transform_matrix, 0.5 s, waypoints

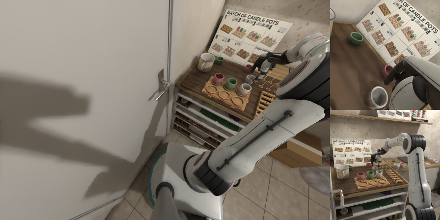R 693 -288 71, 0 0 -100, 100 0 0, 46, tips 21 20 177, 21 112 178, 9 62 105, -14 57 94, -30 55 84. Camera 8 170 578, 50 11 -86, 21 -98 0
matrix: 0.001 1.000 0.002 0.693 1.000 -0.001 0.002 -0.288 0.002 0.002 -1.000 0.071; gripper: 0.046; thumb: 0.021 0.020 0.177; index: 0.021 0.112 0.178; middle: 0.009 0.062 0.105; ring: -0.014 0.057 0.094; little: -0.030 0.055 0.084

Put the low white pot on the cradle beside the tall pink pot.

matrix: 0.001 1.000 0.002 0.693 1.000 -0.001 0.002 -0.288 0.002 0.002 -1.000 0.044; gripper: 0.042; thumb: 0.022 0.023 0.176; index: 0.021 0.110 0.178; middle: 0.009 0.062 0.106; ring: -0.014 0.058 0.093
